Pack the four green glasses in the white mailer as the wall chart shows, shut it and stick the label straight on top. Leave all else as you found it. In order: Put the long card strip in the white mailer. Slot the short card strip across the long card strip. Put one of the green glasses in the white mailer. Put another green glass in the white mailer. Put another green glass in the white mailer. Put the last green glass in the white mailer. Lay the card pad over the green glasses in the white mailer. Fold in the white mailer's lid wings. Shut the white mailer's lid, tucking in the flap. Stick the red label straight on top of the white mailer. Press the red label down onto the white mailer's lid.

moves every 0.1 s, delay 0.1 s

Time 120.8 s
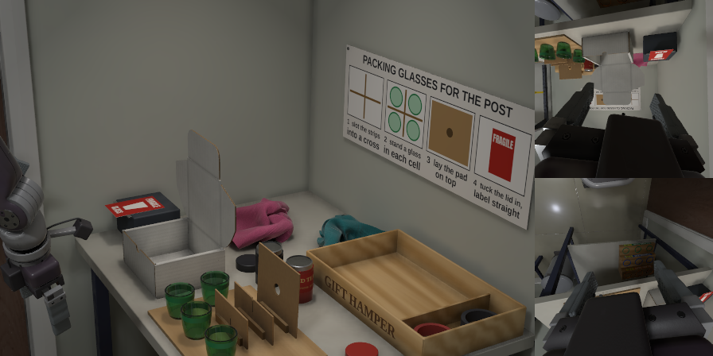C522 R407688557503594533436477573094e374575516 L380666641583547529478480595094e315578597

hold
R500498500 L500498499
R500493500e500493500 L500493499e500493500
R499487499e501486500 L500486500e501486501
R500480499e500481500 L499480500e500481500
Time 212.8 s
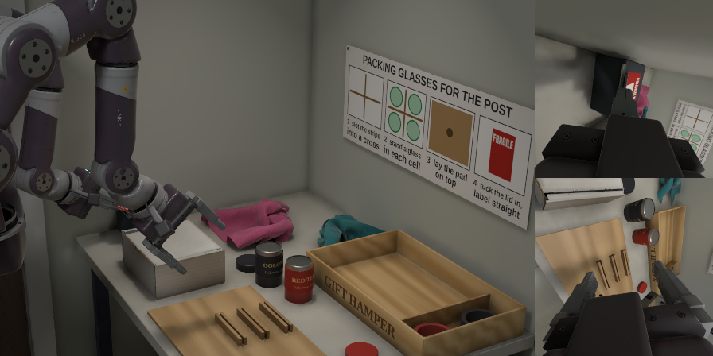C522 R467681600558575533566433534094e431569577 L415697689558551564547415525000e386600656

L500493499
L501483499
L502475499
L504471497
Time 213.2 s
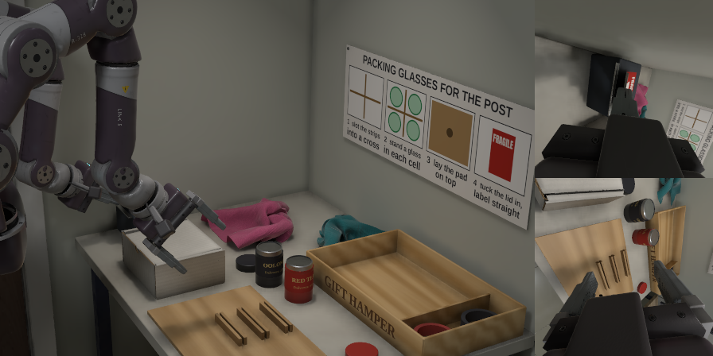C522 R468681600558575533566433534094e431569577 L416691689558552563548416525000e385592655

L508466493501500499500
L513462488
L518470477502500498500
L521480466503500496500
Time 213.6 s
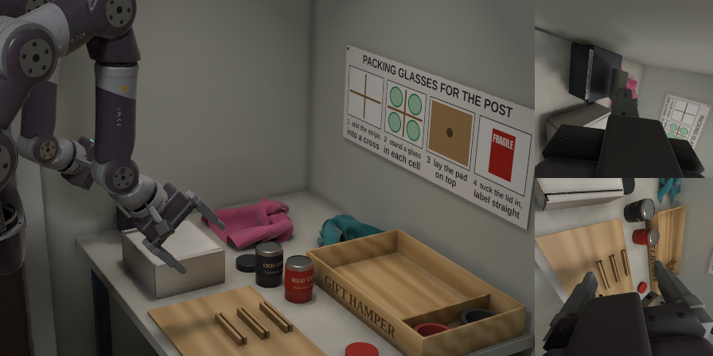C522 R467681600558575533566433534094e431569577 L421677683558550564547415524000e387579645

L523491460503500496500
L523500458503500496500
L523504457503500495500
L522505457502500495500
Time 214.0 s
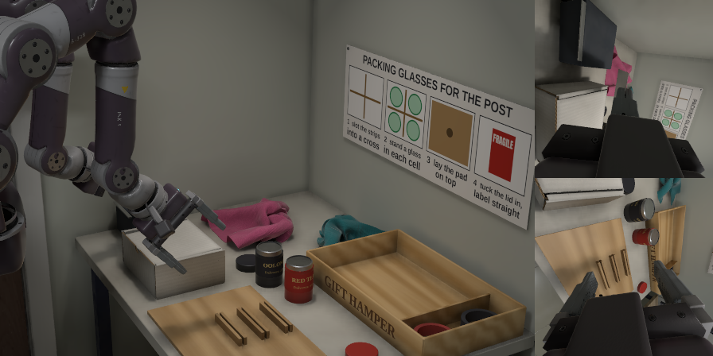C522 R468681600558575533566433534094e431569577 L430675667561544566542412521000e394580631

L522504457502500496500
L521503458503500496500
L518503464502500496500
L513502474501500497500
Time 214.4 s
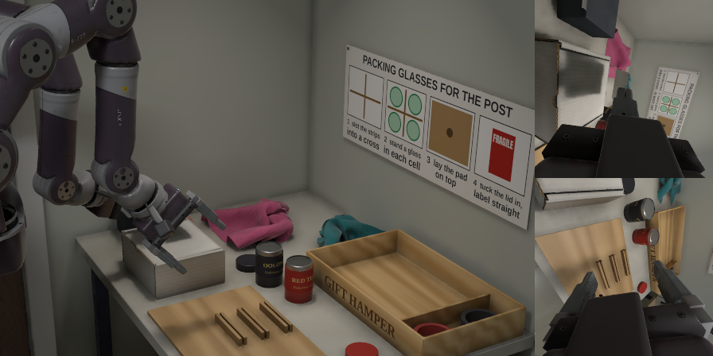C522 R468681599558575533566433534094e431569577 L440678647563537568535408518000e401588607

L506501486
L501500496
L499500501500500500500
L499499501
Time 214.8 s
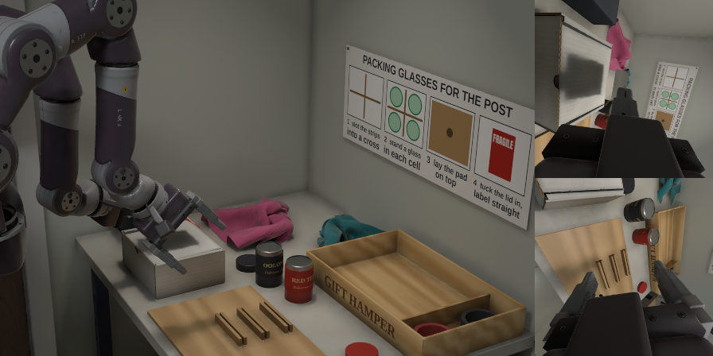C522 R468681600558575533566433534094e431569577 L442678643564536568534408518000e401589604

hold
hold
hold
hold
L498500501
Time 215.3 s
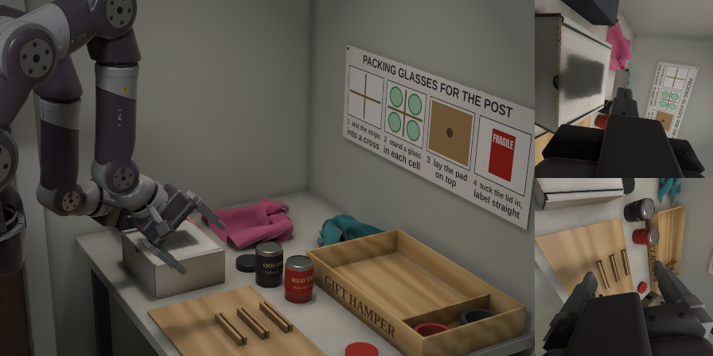C522 R468681600558575533566433534094e431569577 L442678643564536568534408518000e401589604

hold
L499499500
hold
hold
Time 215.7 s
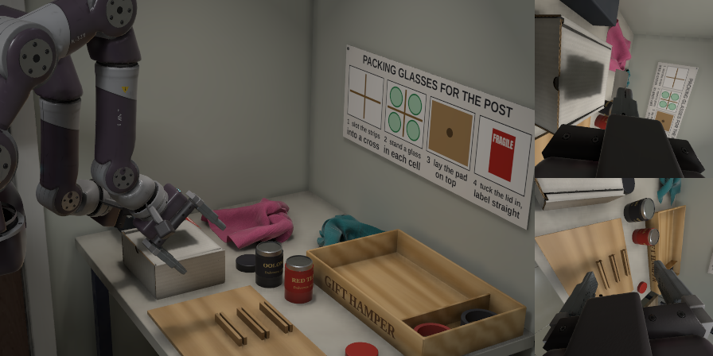C522 R468681600558575533566433534094e431569577 L442678644564536568534408518000e401589604

L500506501
L501512503
L501514504499500499500
L500515503
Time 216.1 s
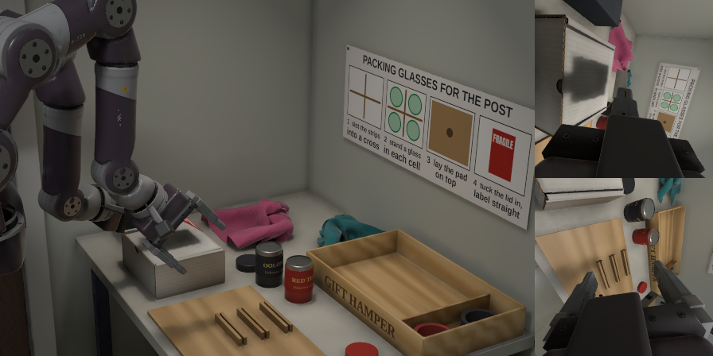C522 R468681600558575533566433534094e431569577 L442682645564536568534407518000e402591604

L498514501
L497513499500501500500
L495513497
L494513497
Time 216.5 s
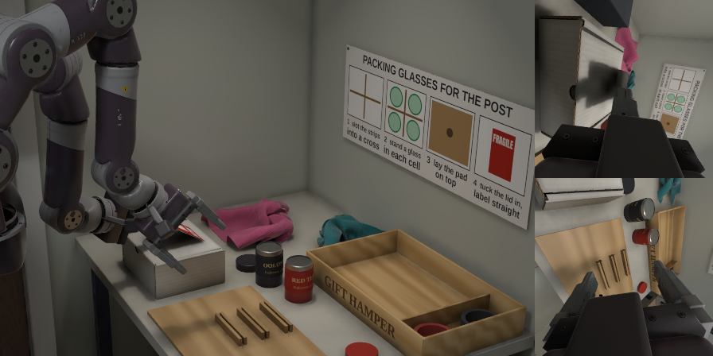C522 R468681600558575533566433534094e431569577 L442689645564536568533407518000e404600605

L494513497
L495512497
L496511498
L496509498
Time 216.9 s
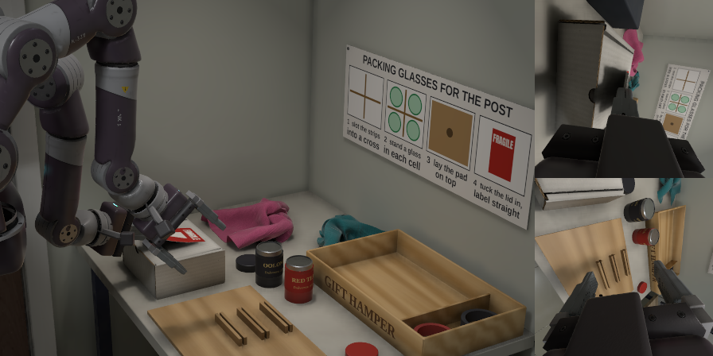C522 R468681600558575533566433534094e431569577 L440695644564536568533407518000e405605603

L497505499
L499501500500500500510
L499500500500500500509
hold
